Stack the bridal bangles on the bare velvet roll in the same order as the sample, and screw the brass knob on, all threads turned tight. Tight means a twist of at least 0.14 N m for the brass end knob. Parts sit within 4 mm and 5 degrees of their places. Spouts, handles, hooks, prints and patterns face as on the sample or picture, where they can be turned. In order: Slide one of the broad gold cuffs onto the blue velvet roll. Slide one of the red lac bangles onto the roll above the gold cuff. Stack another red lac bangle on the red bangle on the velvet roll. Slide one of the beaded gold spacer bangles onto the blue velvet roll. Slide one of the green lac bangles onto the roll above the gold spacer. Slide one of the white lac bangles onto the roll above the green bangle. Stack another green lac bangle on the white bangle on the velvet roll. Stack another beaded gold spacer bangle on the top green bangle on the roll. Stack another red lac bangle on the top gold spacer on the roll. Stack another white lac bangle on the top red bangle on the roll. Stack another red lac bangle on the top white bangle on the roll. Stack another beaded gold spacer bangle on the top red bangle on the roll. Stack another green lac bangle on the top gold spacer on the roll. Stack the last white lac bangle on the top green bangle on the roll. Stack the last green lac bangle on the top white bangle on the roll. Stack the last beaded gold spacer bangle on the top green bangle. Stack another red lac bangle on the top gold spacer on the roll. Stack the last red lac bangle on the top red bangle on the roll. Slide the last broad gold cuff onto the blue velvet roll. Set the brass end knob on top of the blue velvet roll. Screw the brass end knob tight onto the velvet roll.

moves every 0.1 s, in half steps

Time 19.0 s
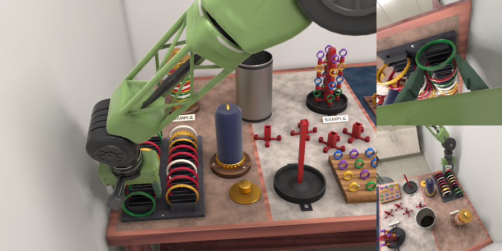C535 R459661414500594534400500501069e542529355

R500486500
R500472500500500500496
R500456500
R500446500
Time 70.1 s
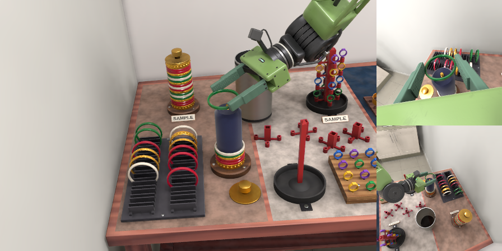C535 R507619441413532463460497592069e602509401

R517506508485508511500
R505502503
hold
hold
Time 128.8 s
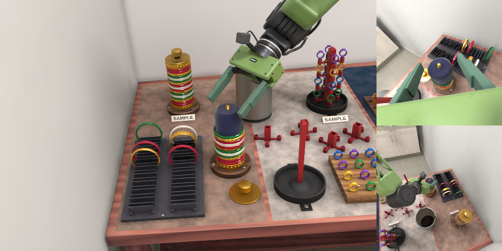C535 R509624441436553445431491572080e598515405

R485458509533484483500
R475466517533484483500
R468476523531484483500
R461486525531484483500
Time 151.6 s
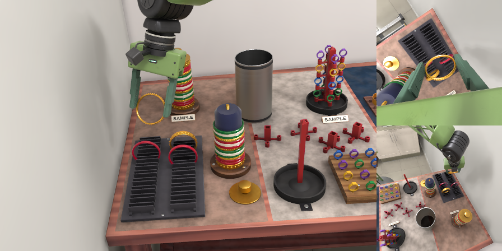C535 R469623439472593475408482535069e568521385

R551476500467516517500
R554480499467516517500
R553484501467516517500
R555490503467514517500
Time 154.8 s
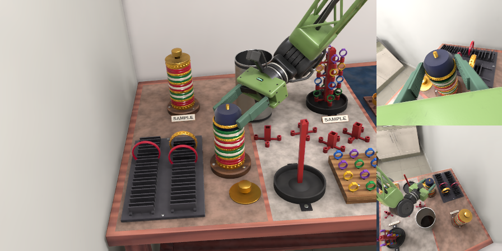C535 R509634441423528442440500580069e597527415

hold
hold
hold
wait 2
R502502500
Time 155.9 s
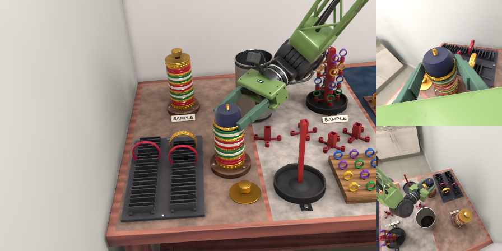C535 R509634441423528442440500580072e597527415

hold
hold
R500488500
R500466500
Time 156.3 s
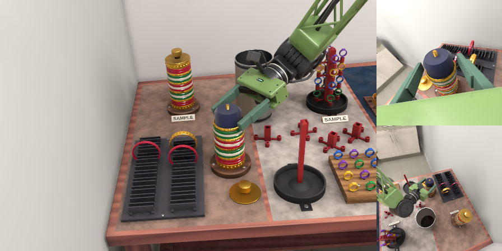C535 R509632441423528442440500580079e597527415

R500452500507496498500
R500456500519490490500
R496460499526486486500
R491460496531486485500
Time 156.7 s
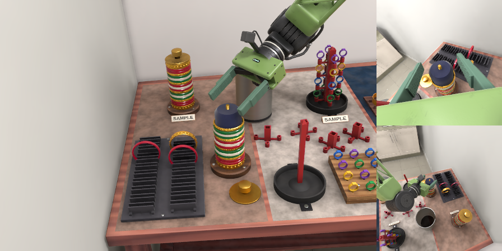C535 R509623441431542441433493574079e599518408

R482464498533484483500
R474470498533484483500
R466478498533484483500
R462488497533484483500
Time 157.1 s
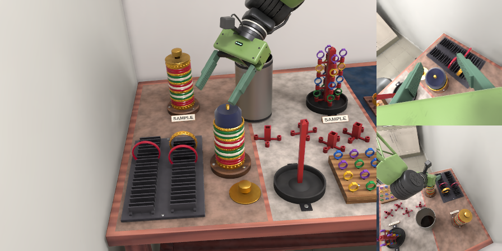C535 R502617440444564447423485562079e596511399

R457496498532486485500
R457506498531486485500
R459514498531484483500
R459522498533484483500
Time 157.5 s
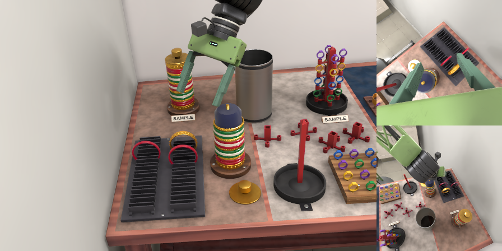C535 R494618440457579457416482550079e588510392

R464528497532486485500
R469532499532486485500
R473536500533484483500
R475540500533484483500
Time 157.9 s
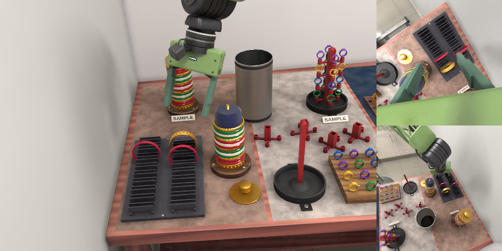C535 R487625439471592473408481535079e579512385

R479542501533486483500
R484546500533484483500
R488544499533484483500
R491544502533486483500
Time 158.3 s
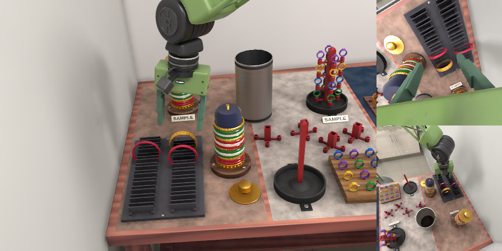C535 R483636440487599497402487518079e570515379

R493546502532486485500
R497548503532484485500
R500546502531484483500
R501544502531486483500
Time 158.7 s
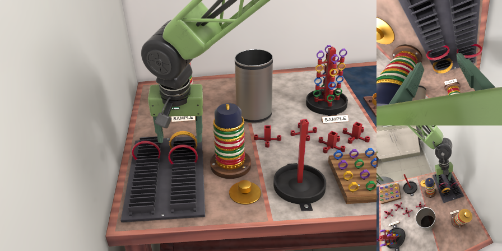C535 R482646440497598520400496504079e563517374

R502548500524490487500
R502554500
R502556500502498499500
R501550502
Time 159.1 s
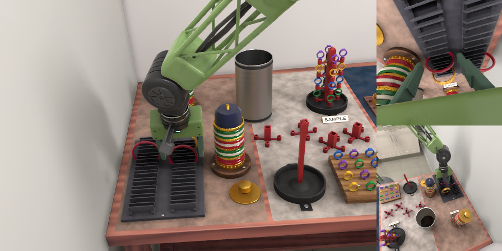C535 R483658440500596527400500500079e557523373

R500532500
R500514500
hold
hold
hold
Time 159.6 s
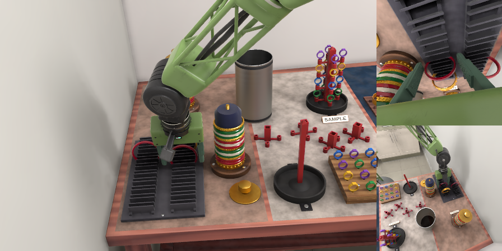C535 R483660440500596527400500500079e556525374

R500500500500500500487
hold
hold
hold
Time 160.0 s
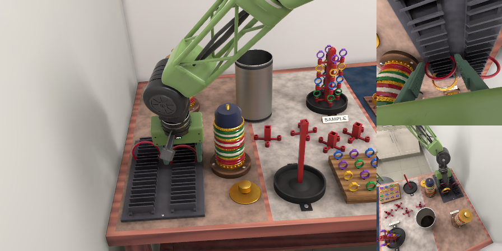C535 R483660440500596527400500500069e556525374

R500494500
R500480500500500500496
R500464500
R500450500
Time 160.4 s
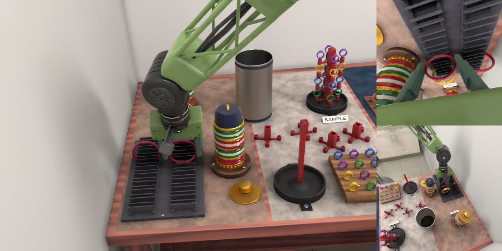C535 R483656440500596527400500500069e557523373

R500446500493504502500
R500450498481510510500
R499458498472514514500
R499458498469516517500
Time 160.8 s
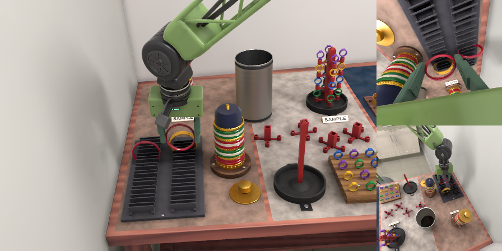C535 R483645440496599516400495507069e563518374

R499456498467516517500
R500456498467514517500
R500458498467514517500
R505458497467516517500
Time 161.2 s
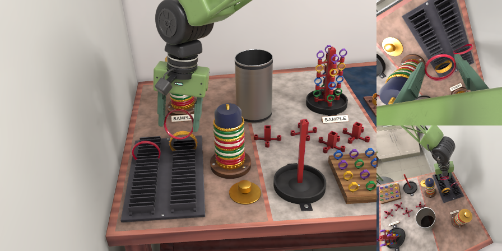C535 R483634439483598491404485523069e570516380

R506458499467516517500
R511460499467516517500
R515460499467516517500
R518460500467516517500
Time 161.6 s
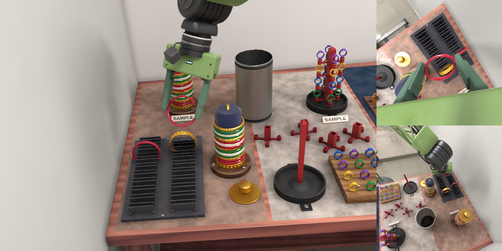C535 R485625439468590471410481539069e577514386

R523464499467516517500
R527470500467516517500
R531474501467514517500
R534478502467514517500
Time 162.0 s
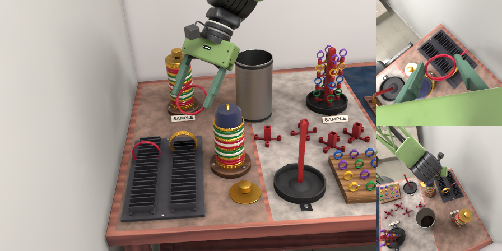C535 R490619439455578457417481552069e585512392

R538486503467516517500
R539490501468516515500
R539496501468514515500
R538502503467514517500
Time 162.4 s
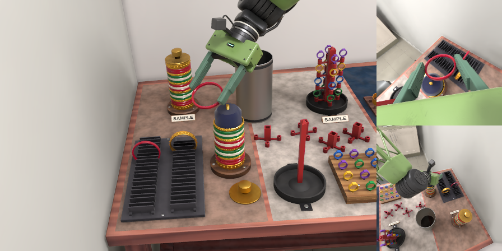C535 R500617440439557445427487567069e593513399

R540506504467516517500
R538510503467516517500
R533512502469514517500
R526514504469514515500
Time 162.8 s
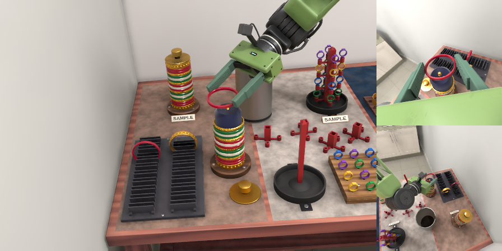C535 R507619441428538442436495576069e599516407

R516510502477512511500
R508504502
R500500500498500501500
hold
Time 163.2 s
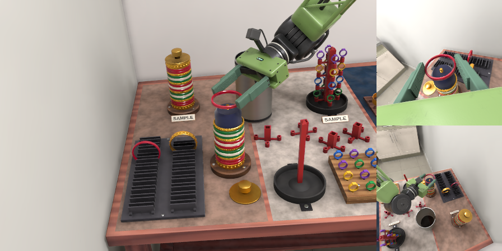C535 R509620441423528442440500580069e600519410

hold
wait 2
R500500498
hold
R500500498
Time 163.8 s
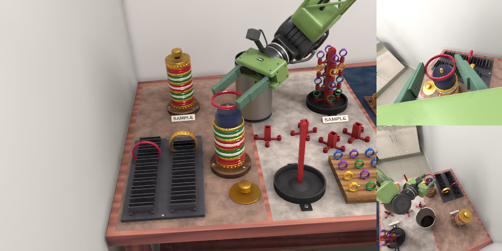C535 R509620441423527442440500580069e600519410

hold
hold
R500514500
R500528502
R500544502
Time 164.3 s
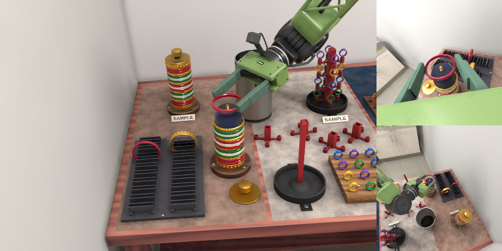C535 R509623441423527442440500580069e599521411

R500550500
R500542500
R500528500
R500514500
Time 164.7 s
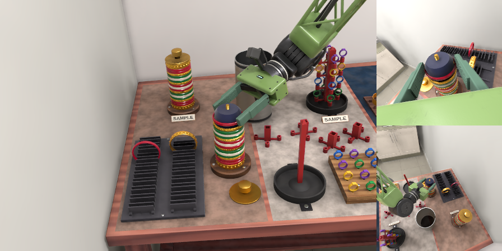C535 R509632441423527442440500580069e597526415

hold
hold
R500500500500500500511
hold
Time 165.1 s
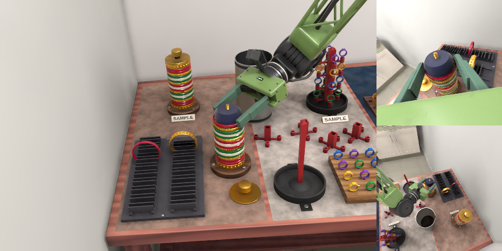C535 R509632441423527442440500580070e597526415

hold
hold
R500496500
R500476500
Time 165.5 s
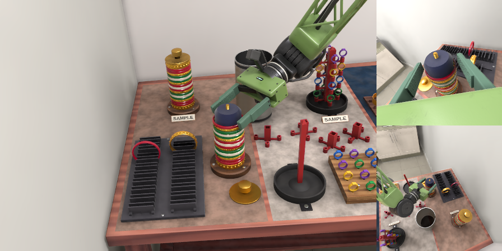C535 R509632441423527442440500580080e597526415

R500456500502500499500
R494448499514494493500
R486454499524488487500
R473460500529484484500
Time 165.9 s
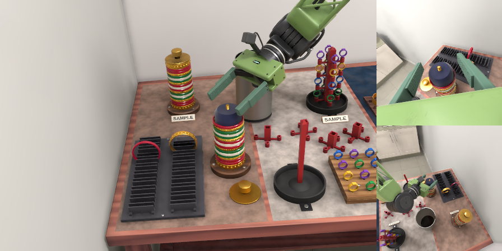C535 R508623441426534442437497578080e598518408

R462468505532484485500
R452476505532484485500
R448484504533486483500
R445492505533486483500
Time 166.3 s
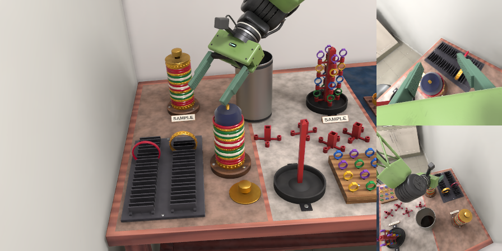C535 R498617442440559445426487566080e593514400

R443496506533484483500
R443504506531484483500
R443510505531486485500
R445512507532486485500
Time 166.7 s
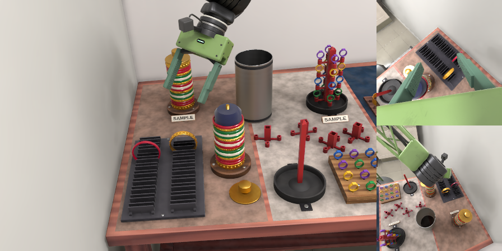C535 R485617443455577455417482553080e583516394

R447516507533484483500
R447522505533484483500
R449526506532486485500
R451530506532486485500
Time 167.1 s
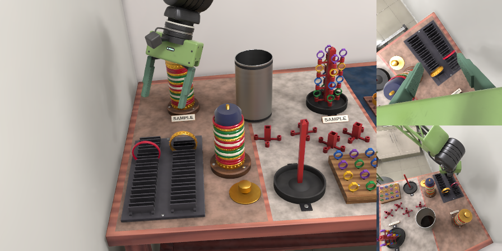C535 R474621444470591471409481538080e572521389

R455536507533484483500
R457540506533484483500
R464544505532486485500
R468548504532486485500
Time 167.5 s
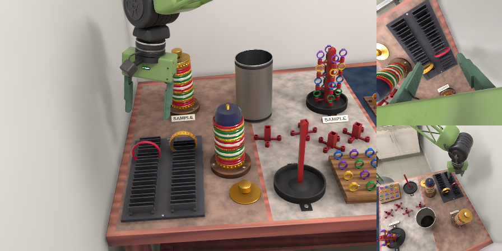C535 R464630446483598492404485522080e560528384

R476552504533484483500
R483558504533484483500
R488558505533484483500
R495554503531486483500
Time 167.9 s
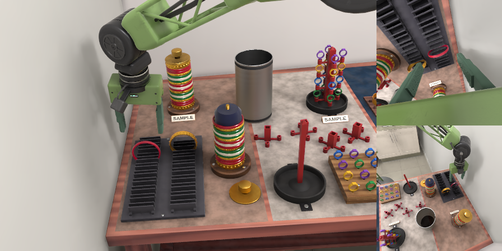C535 R460642447495599515400494508080e551534378

R500558502528488486500
R501558502518492492500
R502558500
R500556500
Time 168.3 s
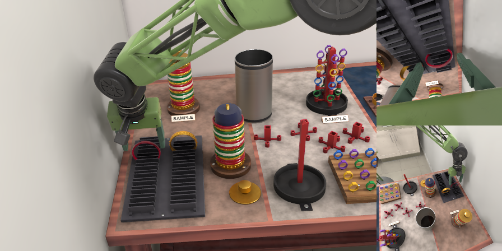C535 R460654448500596528400500501080e546539375

R500544498
R500522500
R502506500
hold
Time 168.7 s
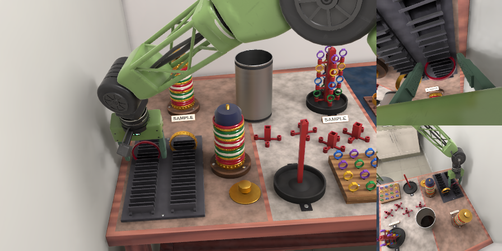C535 R460660447500596528400500501080e544542376

hold
hold
hold
R500500502
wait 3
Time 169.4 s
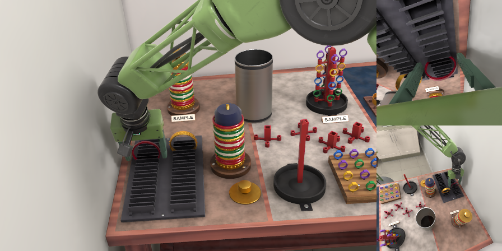C535 R460660448500596528400500501080e544542376

R500500500500500500486
hold
hold
hold
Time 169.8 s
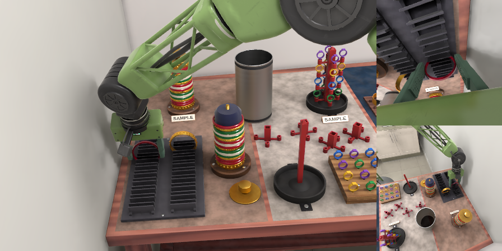C535 R460660448500596528400500501069e544542376

R500492500
R500480500500500500496
R500464500
R500450500
